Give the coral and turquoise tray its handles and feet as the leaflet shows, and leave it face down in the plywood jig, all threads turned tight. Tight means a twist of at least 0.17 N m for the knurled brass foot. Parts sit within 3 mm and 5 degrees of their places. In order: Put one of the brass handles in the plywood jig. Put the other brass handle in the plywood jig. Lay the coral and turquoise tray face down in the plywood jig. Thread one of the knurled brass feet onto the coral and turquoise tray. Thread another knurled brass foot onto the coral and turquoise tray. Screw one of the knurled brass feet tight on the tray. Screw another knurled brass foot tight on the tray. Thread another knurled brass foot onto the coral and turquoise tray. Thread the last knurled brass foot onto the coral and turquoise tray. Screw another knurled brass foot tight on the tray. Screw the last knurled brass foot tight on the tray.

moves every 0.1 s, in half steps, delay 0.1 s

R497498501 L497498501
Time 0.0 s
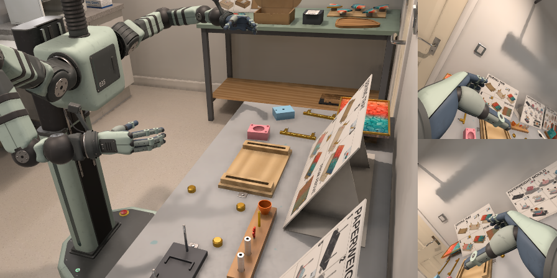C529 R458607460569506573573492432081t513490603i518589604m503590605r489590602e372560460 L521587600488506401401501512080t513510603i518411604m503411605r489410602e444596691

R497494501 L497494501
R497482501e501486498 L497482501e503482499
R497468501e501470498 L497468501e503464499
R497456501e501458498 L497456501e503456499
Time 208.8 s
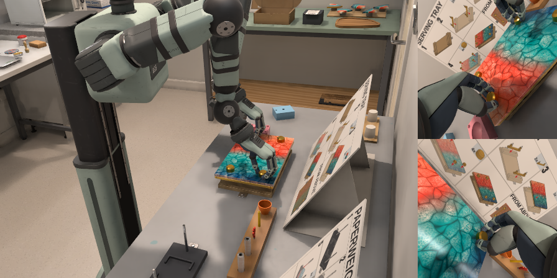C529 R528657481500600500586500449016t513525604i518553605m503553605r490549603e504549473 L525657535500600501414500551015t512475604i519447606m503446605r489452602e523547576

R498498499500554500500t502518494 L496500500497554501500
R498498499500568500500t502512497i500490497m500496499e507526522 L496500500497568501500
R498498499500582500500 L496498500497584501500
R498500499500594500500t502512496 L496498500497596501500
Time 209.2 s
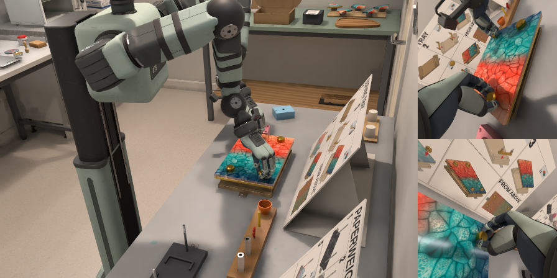C529 R528657480500600500553500415017t512524604i518553606m503554605r490549603e506553478 L525657535500600501446500584016t513475604i519447606m503446604r489452602e522548591

R498500499498602499500t503513496e505530527 L496498500497604501500
R498498499498606499500t503515495i499489496m501495498e502528533 L497498501498608499500
R498498499500608500500t503517494i498487495m501494497e502528529 L497498501498610499500
R498500499501608498500t503518494i498486495e502528518 L498498499500608500500
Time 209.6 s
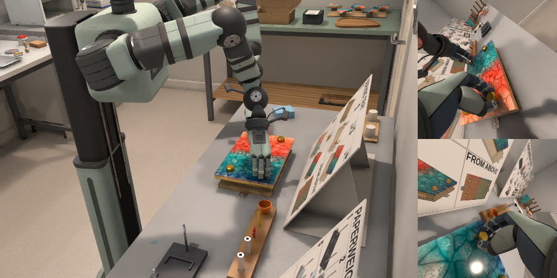C529 R528657480500600499478499402016t512525604i519553606m503554605r490549603e506559484 L525657536500600500522500598016t513475604i519447606m503446604r489452602e523547586

R498498499501608498500e503532508 L498498499500608500500
R498498499500606500500e505530491 L498498499499608502500
R497498501502606501500e509530471 L498498499499608502500
R497498501503608499500e506526445 L498498499498608499500
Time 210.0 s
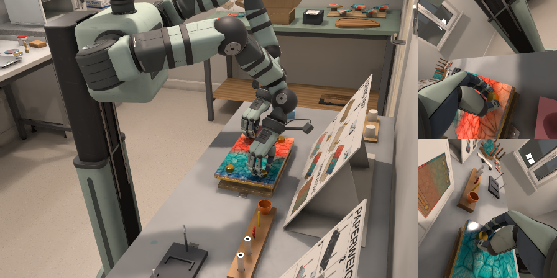C529 R528657480500600499414500450016t512525604i517554606m503554605r490549603e507565481 L526657536500600500586500550016t514475604i519447606m503447604r489452602e523549566

R498500499501606498500e505518419 L498500499498606499500
R498500499500574500500 L496498499500576500500
R497498501502530501500 Lt500482494m501505499
L497498501500506500500
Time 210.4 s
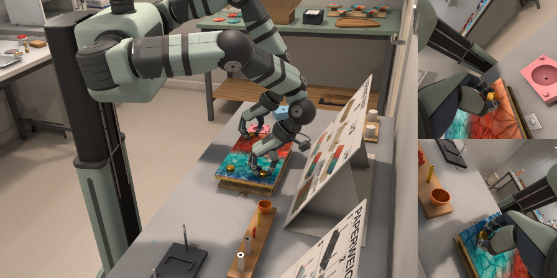C529 R528657480499600500401499511016t513526604i517554606m503554605r490549603e508568469 L526657535500600500599500488016t515476604i519447606m504448604r489452602e518550548

R499498504
Rt501515495i500486495m500494498 L497498501t499483494i498513495m500504498
Rt500507498i500494498m500498499 Lt500492498i499506498m500502499
Rt499500500i499500500m500501500 L497498501500496500500t501500500i501500500m500500499
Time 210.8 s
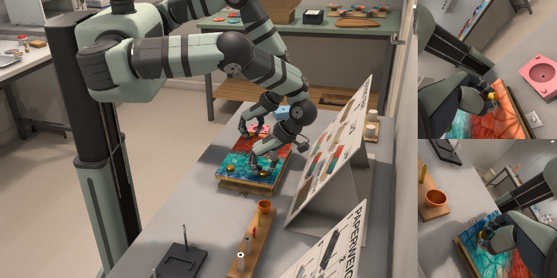C529 R529657480499600500401499512016t513525604i518554606m503554605r490549603e508568468 L526657535500600500599500487016t514475604i518447605m504447605r489452602e518550548

R497498503501496498500t500499500i499501500r500501500 Lt501501500i501500500m500499500r500499500
Rm500501500 L497500501500496500500i500499500
R497498501500490500500t500499500i500500499r500502500 L497500501500490500500t500501500m500499500r500498500
R497498501500480500500t499498500i500501500m500502500r500503500 L497498501500482500500t500501500i500498500m500498500r500497500
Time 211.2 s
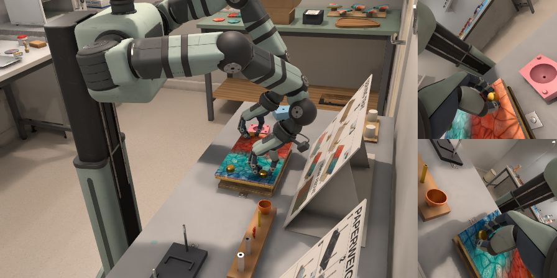C529 R529657480500600500401500510020t514524604i517557606m503556605r490549603e508568469 L526657535500600500600500491020t514478604i519445606m504446605r489451602e518550550

R497498503501454498500t499494500i500506500m500505500r500507500 L497498503501456498500t500505500i500493500m500494500r500493500
R497498501501420498500t499492500i500509499m500508500r500511500 L499498504501422498500t499509500i499491500m500492501r500489500
R497498503500402500500i500507499r500508500 L496498505500402500500t499507500m500493500
R497498503500398500500i500503499m500503500r500508500 L496500505500398500500t499503500i499497499r500491500
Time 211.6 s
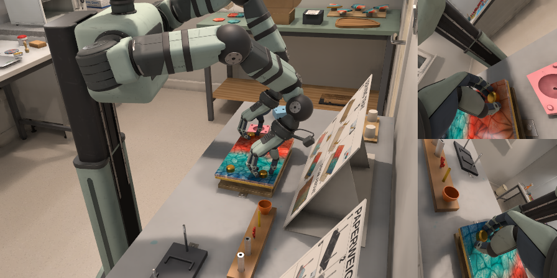C529 R529657480500600501406500466032t513518604i517563605m503562605r490558603e507563482 L526657535500600500594500533032t514484604i518438606m504439605r489443602e523549566

R497498501500398500500i500499500m500501500 L496500500500398500500
R496500499500400500500e489474528 L495498496500398500500
R495500496500400500500e498486493 L496496494500398500500
R495500496500398500500e502488477 L498498495503398499500
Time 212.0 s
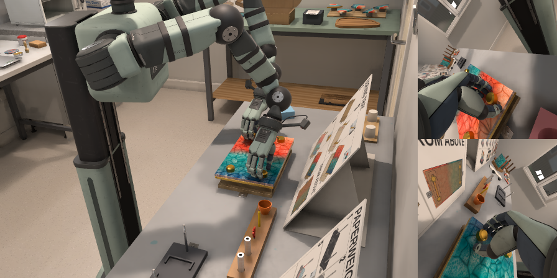C529 R529657481500600500456500410036t512515604i517564605m503564605r490563603e505556488 L525657536500600500543500590036t513485604i518436605m504436605r489436602e523547586

R498498499501398498500e499480480 L499500497503398499500
R498498499501398498500e498478476 L499498497501398498500
R496498499500400500500e501486462 L499498497500398500500
R498500499500400500500e501484451 L499500497502400501500
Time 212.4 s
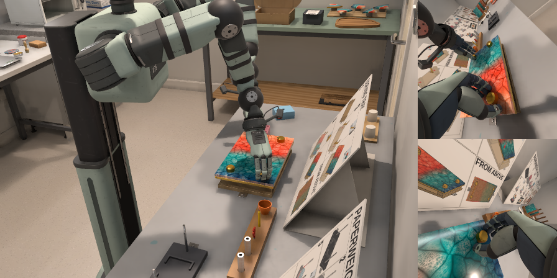C529 R528657481500600500532500405036t512515604i517564605m503564605r490564603e505552481 L525657535500600500468500595036t513485604i518436605m504436605r489436602e522549593

R499500497503414499500 L499500497503414499500e509504454
R497500497503436499500 L500500496503436499500
R498498499501450498500 L499500497503448499500
R497498501501452498500 L498500499501450498500
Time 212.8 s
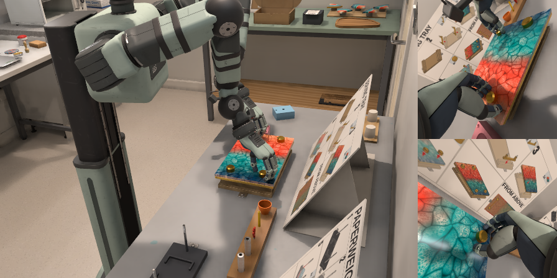C529 R528657481500600500580500439036t512515604i517564605m503564605r490564603e504548474 L525657535499600500421499561036t513485604i518436605m504436605r489436602e523548579

R498498499500452500500 L498498499500450500500
R498500499500452500500 L499500497502450501500e492510409
R497500497502452501500e490484447 L501500498503450499500e492524420
R496500499502452501500 L500500500503450499500
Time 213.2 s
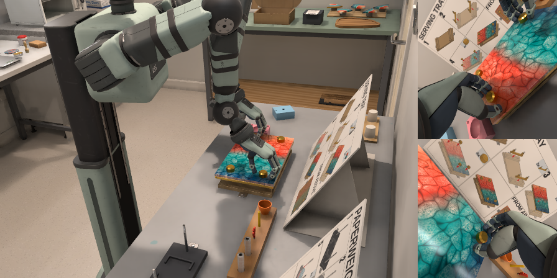C529 R528657481500600500596500472036t512515604i517564605m503564605r490564603e503545465 L525657535499600500404499529036t513485604i518436605m504436605r489436602e522550560

R497498501500450500500 L500498500503448499500e485522437
R496500500499442502500 L497498501503440499500
R498500499502436501500 L497498501501434498500
R500498500503430499500 L498500499501430498500e481508454
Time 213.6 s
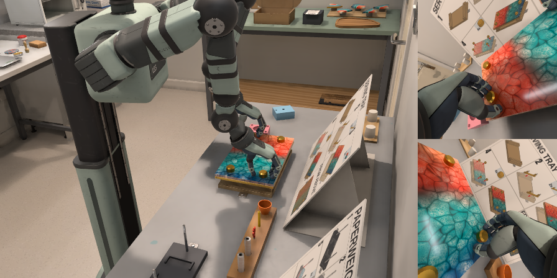C529 R528657480499600500599501512036t512515604i517564605m503564605r490564603e498544449 L525657535500600500401500487036t513485604i518436605m504437605r489436602e518553547

R498498499502418501500 L500500500503420499500
R497498501502408501500 L502500501502410501500
R499498502502402501500 L501500503502404501500e491510479
R501500503500398500500 L499500504502400501500
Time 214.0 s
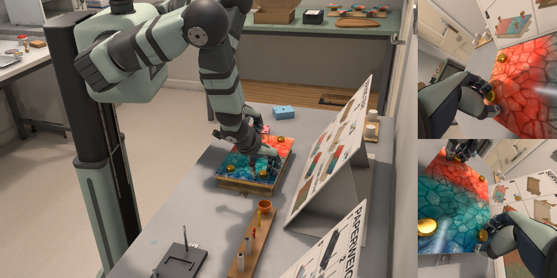C529 R528657480500600500573500568036t512515604i517564605m503564605r490564603e495545441 L526657534500600500428500431036t513485604i518436605m504437605r489436602e515555541

R499498502500396500500 L499498504500400500500e501516496
R497498501502398501500 L500498504500400500500e503514499
R497498501502398501500 L500498504502398501500e506518502
R497500501500398500500 L499498504502398501500e511520511
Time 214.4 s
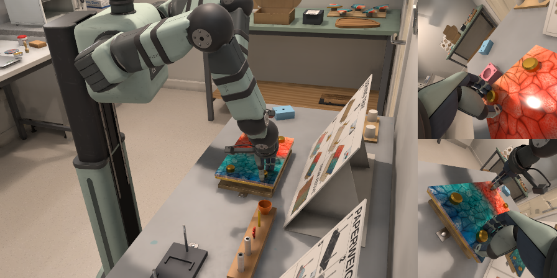C529 R528657480500600500504500600036t512515604i517564605m503564605r490564603e500549447 L526657535500600500496500400036t513485604i518436605m504437605r489436602e516558541

R499500502500398500500 L499500504502400501500e517516523
R499498504499398502500 L498498506500400500500
R497498503499398502500 L498498506500400500500
R499498504500400500500 L498500506500398500500
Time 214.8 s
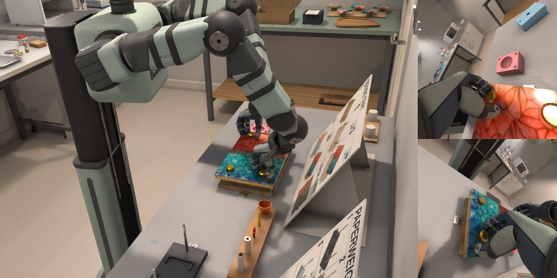C529 R528657479500600500432500574036t512515604i517564605m503564605r490564603e506556462 L526657535501600500567500426036t513485604i518436605m504437605r489436602e522563551

R499498504500400500500 L496500505500398500500
R499498504500406500500 L496498505502406501500
R497498503500442500500 L497496503501442503500
R496498500498480499500 L497498501500480500500
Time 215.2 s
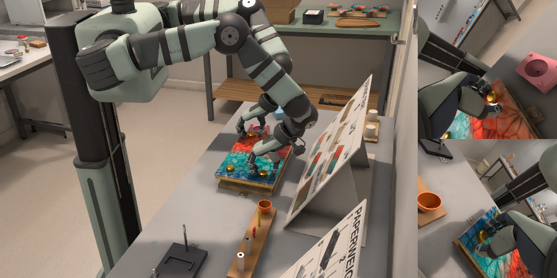C529 R529657480500600500401499512036t512515604i517564605m503564605r490564603e507560479 L526657536500600500599500488036t513485604i518436605m504437605r489436602e527570571

hold
hold
hold
L497498501
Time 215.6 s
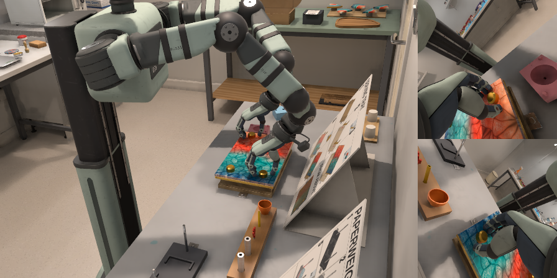C529 R528657480500600500400500508036t512515604i517564605m503564605r490564603e507560480 L526657535500600500600500492036t513485604i518436605m504437605r489436602e527570572

Rt500503500i500497500m500497500r500496499 Lt500496500i500502500m500503500r500504500
R496498499t500505500i500496500m500495500r500494499 L496498499t500495500i500504500m500504500r500505500
R497498497500502500500i500496500 L495498496500502500500m500504500r500505500
Rt500504500i500496500m500495500r500495500 Lt499496500i500503500m499504500r500505500
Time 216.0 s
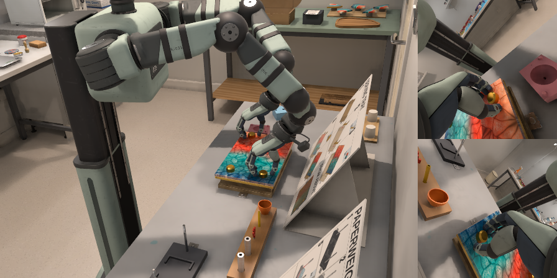C529 R528657480500600499400500509030t512518604i517561605m503560605r490559602e507560479 L526657535500600500600500491030t513482604i518439605m504439605r489440602e527570571

R496500499500502500500t500503500i500496500m500495500r500496500 L496500499500502500500t499496500i500503500m499504500r500505500
Rt500503500i500496500m500495500r500496500 L497500501500502500500i500503500m500504500r500505500
R497498501500502500500t500503500i500496500m500495500r500496500 L497498501500502500500t500496500i500503500m500504500r500506500
Rt500504500i500496500m500501500r500496500 L497498501500502500500t500501500i500503500m500504500r500506500
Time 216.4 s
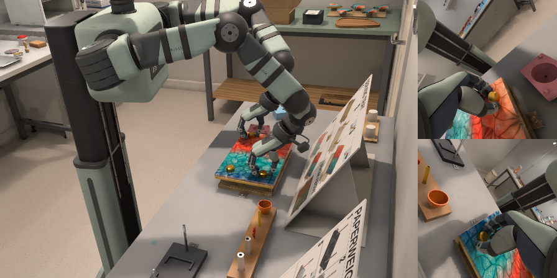C529 R528657479500600500401500510021t513522604i517556605m503556605r490555602e507560479 L526657535500600500599500490022t512478604i518442605m503444605r489445602e527570571

R498498499501502498500i500496500m500501500r500496500 L497500501500502500500i500503500m500504500r500506500
R498498499501504498500i500499499m500497499r500497500 L497500501500504500500i500503501m500504501r500506500
R498498499500510500500t501508498i500495499m500495499 L497498501500510500500i500498500m500504500r500506500
R498500499500520500500 L498498499500520500500t501496500i500501500m500500499r500499500
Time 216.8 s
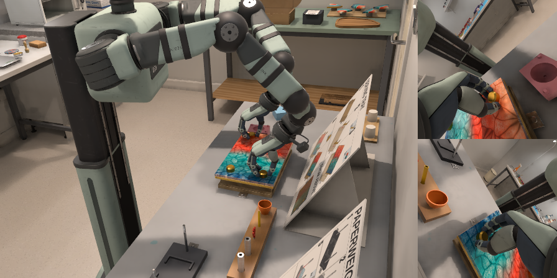C529 R528657480500600500401500513019t513523605i518555605m503555605r490550602e507559478 L525657535500600500599500487020t512479604i518444606m503448606r489453603e527569569

R498500499500546500500t501510497i500494498 L498500499498546499500t501488497i500505498m500502498
R496500499500580500500t501512496i499493497m501495498 L498500499498580499500t501487497
R496500499500600500500t501512496i499492497 L497498497501600498500t501490497
R496498499500606500500 L497498497501606498500t500489497i500506498m501503499
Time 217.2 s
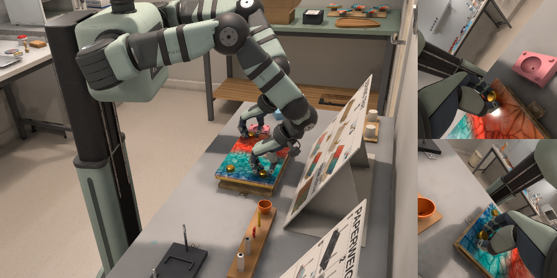C529 R528657479500600500416500555017t512525604i518555605m503555606r490550602e506557463 L526657535500600500583500445017t513475604i518444605m503448605r489451602e522564552

R496498500501608498500t502513496i500490498m500494498e474472411 L497500501498608499500t500489497i499509498m501504499e456462419
R497500501498610499500t503515495i499489497m500492497 L497500501498608499500t499487496i499511497m501505498
R497500501498608499500t503517494i499488496 L497500501498608499500t499490497i499510497m500504498e469474458
R497500501498608499500 L497500501497608501500e482482480
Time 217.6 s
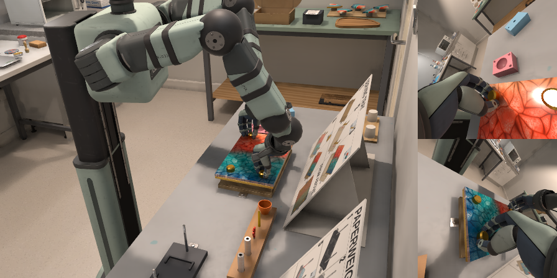C529 R528657480499600500483500599016t512526604i518554605m503555605r490550602e500550447 L526657535500600500517500401015t514474604i517443605m504448605r489451603e514556538

R499500502500608500500 L498500499497606501500t499488496i500511497m500504498e490484492
R500498500498608499500 L498500499498606499500t500486495m501505498e500490504
R500498500498608499500 L496500499498608499500t500484494i500513496m501506498e502490507
R499500502498608499500 L496500499497608501500e511494521
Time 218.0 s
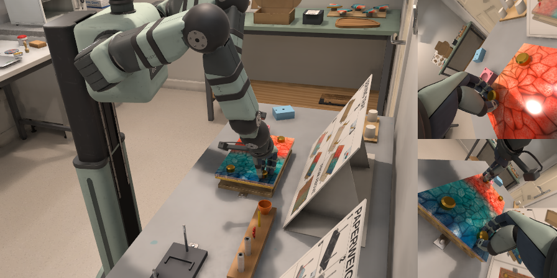C529 R528657480499600500561500580016t513526604i518555605m503555605r490550602e495546439 L525657535500600501439501420015t513474604i518444605m503448605r489451603e513553538

R500500500498598499500 L497500497496598500500e517496530
R500500500498582499500e516498536 L497500497496580500500
R498500499498570499500t501514496i499490497m501494498 L495500496497568501500
R498498499498564499500t501511497i500491498m501495499 L495500496497562501500
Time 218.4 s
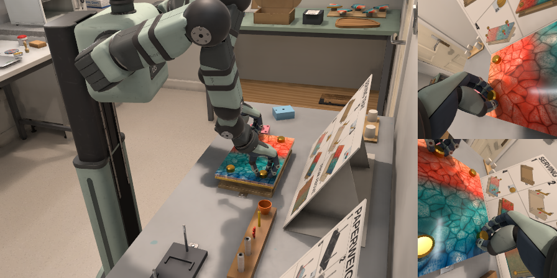C529 R528657481499600500597501523016t513526604i518554605m503554605r490550602e498545447 L525657535500600501403500478015t511474603i518444605m503447605r489451603e516551544

R498498499498558499500i500492498 L495500496497558501500t503485495
R498498499500554500500 L493500495497554501500e521486557
R498500499500554500500t501513496i499491497m500494498 L493500495497552501500e519480567
R499500497498552499500t502516494i499490496 L493500495497550503500e522484589
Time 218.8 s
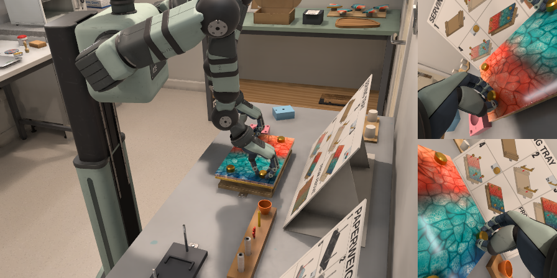C529 R528657481499600501598501480017t513525604i518554605m504555606r490550602e503546463 L525657535501600501402500521015t511474603i518444605m503447605r489451603e519547555

R498498499499552497500t502518493i499489496m500493497 L491500495497548503500e524494612
R496498499499550497500t502515495i499491497m500494498 L491500495497548503500e520504617
R496498499500548500500t502512497i499493498m500495498 L491500495497548503500
R497498497500548500500 L492498493497548503500
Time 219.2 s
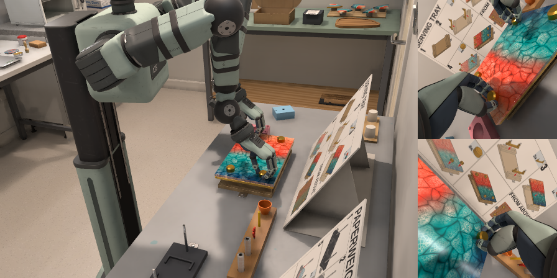C529 R528657481500600500584500445016t513525604i518554605m503554606r490550602e505549474 L525657536501600501416500555015t511474603i518444605m503447605r489451603e523547577

R497498497500558500500 L491498495497558503500t504484495
R496498499500576500500m501495498 L493498495497576501500
R498498499498588499500 L493498495497590501500
R498498499498598499500 L493498497497600503500
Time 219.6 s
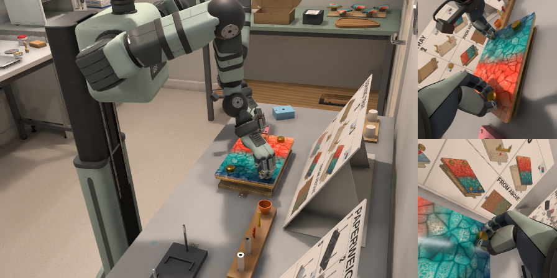C529 R528657481500600500547500412017t513525604i518554605m503554606r490550602e506553480 L526657536501600501452499588016t512474604i518445605m503448605r489451603e522548590

R496498499500604500500t502514495i499491497e506536517 L493498497497606503500
R496498499500608500500t502516494i499490496m500493497e504534523 L492498499497610503500
R496498499500608500500t502517494i499488496e502530522 L491498501499610504500
R496498499501608498500e502528518 L491498501499610502500
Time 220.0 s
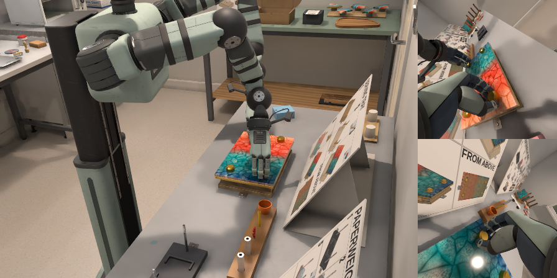C529 R529657480500600499470499405016t513526604i518555605m503555605r490550602e507560484 L526657535501600500529500596015t512475604i518445605m503448605r489451603e523547584

R496498500501606498500e503530503 L493498502499610502500
R496496500500606500500m501493497e508532486 L492498503501608503500t504482494
R496498500500608500500e506532466 L494498504501608503500
R496498500500608500500 L494500504501610503500
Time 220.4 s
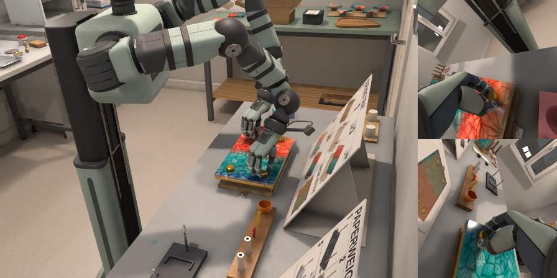C529 R529657480500600499410500457016t514527604i518555605m503555605r490550602e508566480 L526657535501600499590499544015t513475604i518445605m503449605r489451603e522549563

R496498500500596500500e503518424 L494498504501598503500
R497498501502558501500 L496498505502558501500
L496498505502520501500
Rt500513496i499489497 L497498507
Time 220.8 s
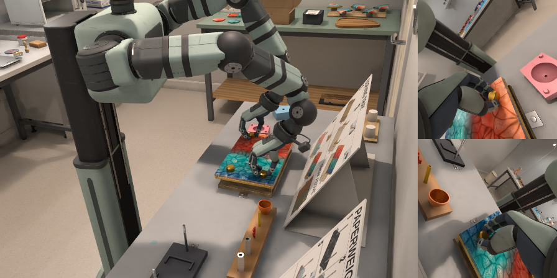C529 R529657480499600500401499512016t513526604i518555605m503555605r490550602e508568469 L526658534501600499599499488015t515475604i518445605m504450604r489451603e518550548

Rt500511497i499490497m501494498
Rt500512496 Lt500483495i499510497m500503499
Rt500505498i500495498m500497499 L497498507t500492498i500505499m500501499
R496498505501498498500t500501500i501500500m499500500 Lt501500500i501500500m501500500
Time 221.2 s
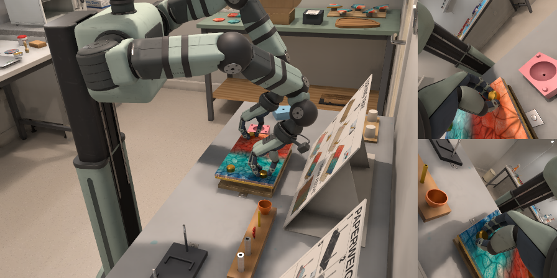C529 R529657480499600500401499512017t514526604i518555605m504555605r490550602e508568469 L526657535501600499599499488015t514475604i518445605m503450604r489451603e518550548

R496498505501496498500t500499500i500501500r500501500 L497498507502496501500t501501500i500499500m500499500r500499500
Rm500501500 L497498507502494501500
R497498503500490500500t500499500i499501500m500501500r500502500 L498498506502490501500t501500500i500499500m500499500r500498500
R497498503500480500500t500499500i500502500m500502500r500503500 L498498506502482501500t501501500i500498500m500498500r500497500
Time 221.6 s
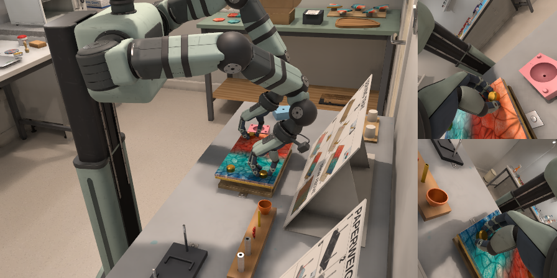C529 R529657480500600500401500510020t514524604i518557605m503556606r490551602e508568470 L526657535501600500599499490019t514478605i518444605m503448605r489450603e518550549

R497498503500456500500t500494500i500506500m500506500r500507500 L498500506502454501500t500505500i500494500m500493500r500493500
R497498503500424500500t499492500i500508500m500507500r500512500 L496500505500422500500t499508499i500492500m500489499r500489500
R497498503498406499500i500505500r500510500 L496498505500406500500t498507500m500489500r500489500
R497496503499402497500t499495500r500507500 L497496503500402500500t499504500i500497500m500494500
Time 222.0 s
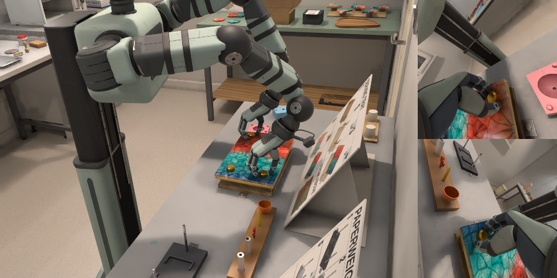C529 R529657480500600500405500467032t514518604i518564606m503562606r490560602e507563483 L525658535500600500595499532032t514483604i518437605m503440604r489441603e522549564

R496498500501402498500i500499500 L496498499500402500500t499501500i499500500m500498501
R495500496500404500500e489476528 L495498496500402500500e503498595
R495500496500404500500e498488499 L497498497500402500500i500501500
R498498499500402500500e500486483 L497498497500402500500
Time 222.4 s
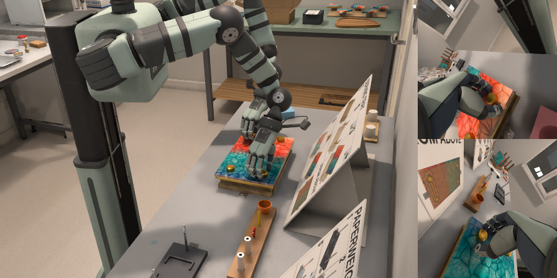C529 R528657481500600500453500412036t513515604i518564605m503564606r490564602e505557488 L525657536500600500547500588037t513486604i517436605m503436605r489436603e523547585

R498498499500402500500e500482478 L498498495500404500500
R496498499500404500500e500482478 L498498495503404499500
R496498499500404500500e500482472 L499500497503402499500
R497500497502404501500e502486456 L499500497503402499500
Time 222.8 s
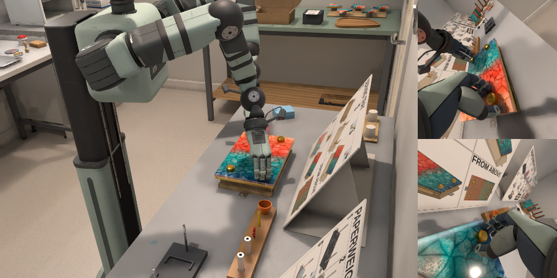C529 R528657481500600499525500403036t513515604i518563605m503564606r490564602e505552483 L525657535500600500475499597037t513486604i518436605m503436605r489436603e522548593

R499500497503416499500e501490451 L500500496501416498500
R499500497501434498500 L500500496500434500500e507502458
R498500499501444498500 L499500497502444501500
R497498501500448500500 L497500501502446501500
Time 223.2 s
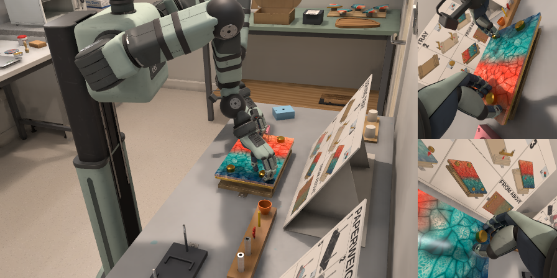C529 R528657481500600500575500433036t513515604i518563605m503564606r490564602e505550475 L525657535499600500426499567036t513486604i518436605m503436605r489436603e523548583

R497498497500450500500 L496500499503448499500
R497500497502452501500 L499500497503450499500e491502394
R497500497502454501500 L499500497502450501500e492520418
R498498499500456500500e489486449 L500500500500452500500e491524433
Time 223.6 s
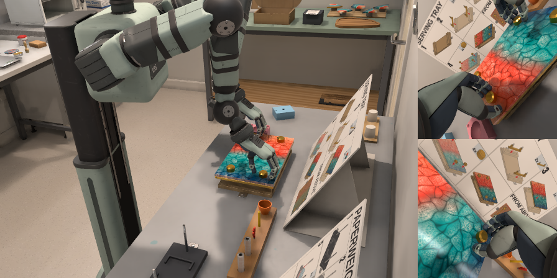C529 R528657480500600500594500466036t513515604i518563605m503564606r490564602e503547465 L525657535500600500406500535036t513486604i518436605m503436605r489436603e522549562

R497498501500470500500 L499500502501468498500
hold
hold
hold
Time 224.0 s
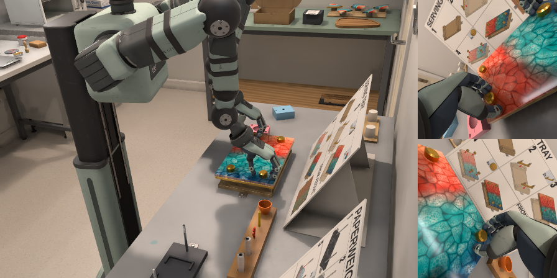C529 R528657480500600500599500483036t513515604i518563605m503564606r490564602e502545461 L525657534500600500402500517036t513486604i518436605m503436605r489436603e521551555

R499500504t500501501i500498500m500498500r500499500 L500498504t500499500i500501500m500501500r500502500
R499500504t500505501i500495500m500494500r500495500 L500498504500502500500t500495500i500504500m500505500r500506500
R499498504500502500500t500505500i500494500 Li500504500
R497498501t500506500i500494500m500494500r500495500 L497498501500502500500i500504500m500505500r500506500
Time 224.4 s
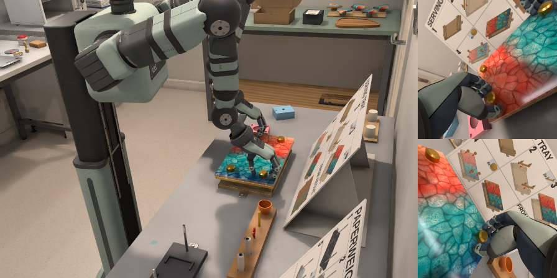C529 R528657481500600500598500482031t513517605i518560606m503560606r490561602e502545462 L525657535500600500402500518032t513483604i518439605m503439605r489439603e521550557

R497498501500502500500t500506500i500494500m500494500r500495500 Lt500496500i500504500m500505500r500506500
Ri500494500m500494500r500496500 L498500499500502500500i500504500m500505500r500506500
R497500501500502500500t500505500i500499500m500494500r500495500 L498500499t500497500i500504500m500505500r500506500
Rm501500499r500496500 L497498501500502500500t500496500i500504500m500505500r500506500
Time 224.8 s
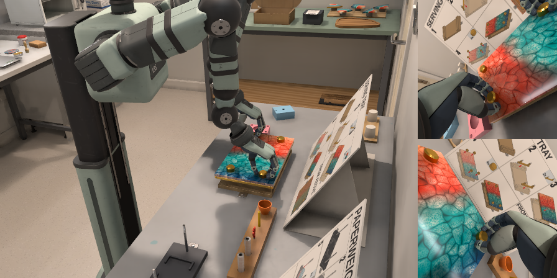C529 R528657481500600500598500481019t513523605i518555606m503554606r490556602e502545462 L525657535500600500402500519023t513479604i518443605m503444605r489447603e521550557

R497500501500504500500t500509497i499494498m501497498r500493500 Li500499500m500500499r500506500
R497498501501506498500t501516495i499489497m501495498r500494500 L496500500500506500500t499496500m500499499r500506499
R497498501501514498500m500494498 L496500500500516500500t500496499i500503499m500503499r500500499
R497498501500526500500t501515495m500494498 L495500502500526500500t501489497i499509498m500507498
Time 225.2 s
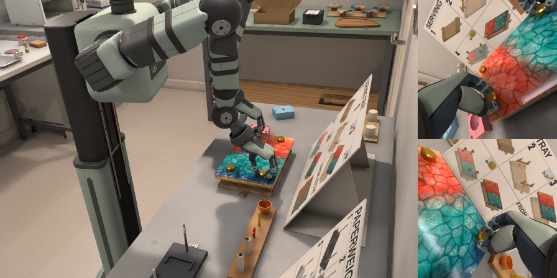C529 R528657481500600501597500477017t513525605i518554606m503554606r490549602e503546464 L525657535500600500403500523020t513476604i518443605m503444605r489454602e522550560

R499498502498538499500t502515495 L497500503497538501500t502483494i499513497m500509498e510492576
R499498502498548499500 L497500503497548501500t501482493i499513496m500509497e504482581
R499498502500552500500 L496498500498552499500e500484568
R499498502500554500500t503516495i499490497m500493498 L496498500500556500500t499483494i500513496m501508497r500501500
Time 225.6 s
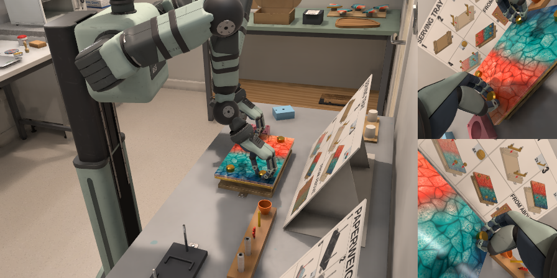C529 R528657481500600500586500449017t512525604i518554606m503554606r490548602e504549473 L525657535500600500414500551015t515474604i517445605m502447605r489451602e523546575

R497498501500560500500t504519494i499489496m500492497 L498498499500562500500
R497498501498566499500t505521493i499487496 L497496501497568501500
R497498501498574499500 L497496501496576500500
R498498499500584500500 L497498501498584499500
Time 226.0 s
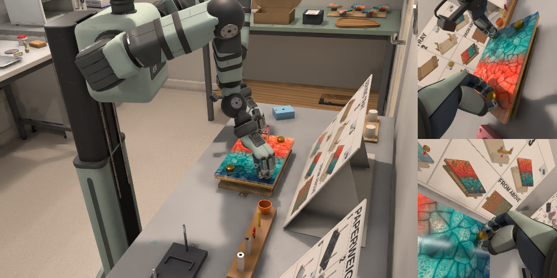C529 R528657481500600500553500415016t512526604i518554606m502554606r490548602e505553480 L525657535500600500447499585015t514474604i518445605m503447605r489452602e522547589

R498498499500588500500m501491496 L496498500498590499500
R498498499500588500500e504528519 L496496500498588499500
R495498502500560500500 L496496500500560500500
L496496500500524500500
